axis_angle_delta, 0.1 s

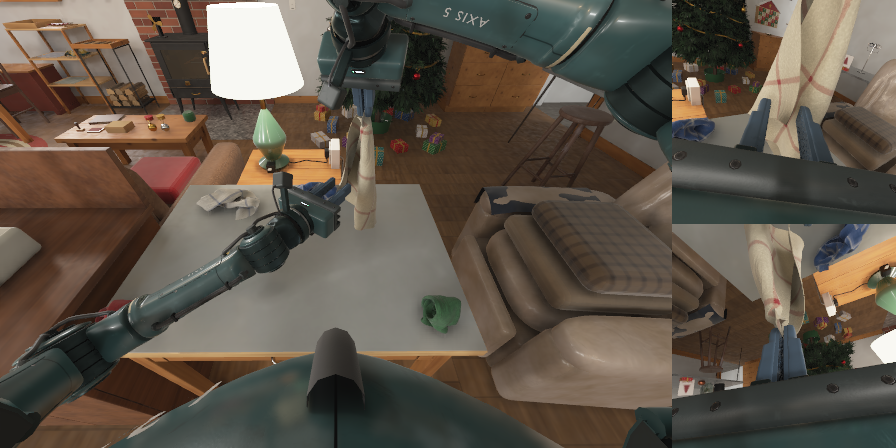R 556 -51 1160, 56 -15 -82, 26 97 0, 2. L 532 -5 1008, 82 -57 -2, -57 -82 0, 29. Base. Head 0 45. Camera 111 0 1320, 71 0 -71, 0 -100 0

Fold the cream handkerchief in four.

right position: 0.0 0.0 0.0; gripper: 0.3
left position: 0.0 0.0 0.0; rotation: -0.03 -0.05 -1.00 0.1; gripper: 2.2
base: 0.0 0.0 0.0
